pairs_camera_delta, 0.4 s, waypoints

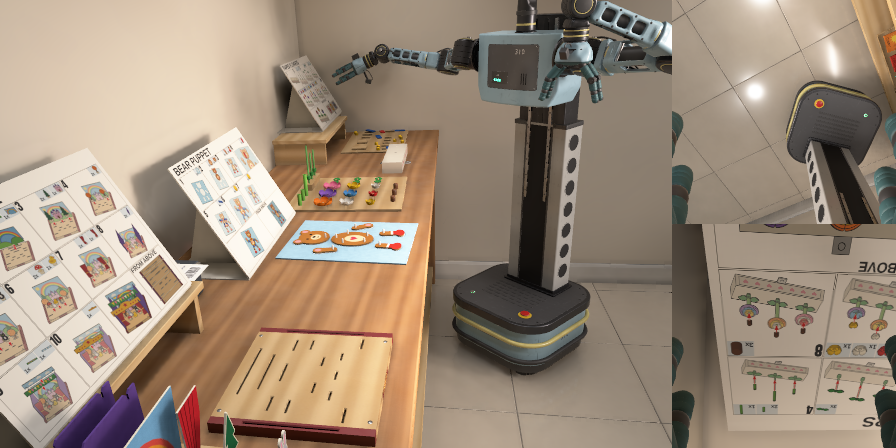R 11 -658 2470, -88 38 28, -12 40 -91, 112, tips 19 -66 131, 19 66 131, -19 66 131, -19 -66 131. L 606 -332 1429, 7 93 36, -77 -18 61, 112, tips 19 66 131, 19 -66 131, -19 -66 131, -19 66 131. Base. Camera 1343, -7 -93 -37

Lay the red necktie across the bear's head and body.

R: position x=-8 y=-5 z=+17 rotation rx=-0.4 ry=+1.6 rz=+6.0 thumb thumb_x=+0 thumb_y=+0 thumb_z=+0 index index_x=+0 index_y=+0 index_z=+0 middle middle_x=+0 middle_y=+0 middle_z=+0 ring ring_x=+0 ring_y=+0 ring_z=+0
